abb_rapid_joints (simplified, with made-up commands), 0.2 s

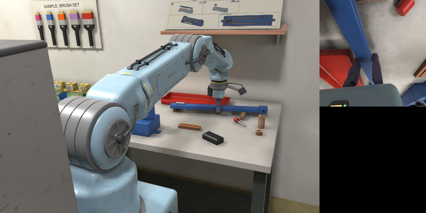R joints 4 75 3 37 -25 79 -125, 776 -45 28, 1 0 -100, -98 -18 -1, 26. Torso joints 534. Base. Camera -285 -308 454, 84 42 -35, 43 -90 -5
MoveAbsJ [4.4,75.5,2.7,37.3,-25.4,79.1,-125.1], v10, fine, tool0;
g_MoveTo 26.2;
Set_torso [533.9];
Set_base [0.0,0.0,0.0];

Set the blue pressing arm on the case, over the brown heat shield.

MoveAbsJ [4.4,74.3,2.8,38.4,-25.2,78.8,-124.7], v40, fine, tool0;
g_MoveTo 17.2;
Set_base [0.0,-0.1,0.0];
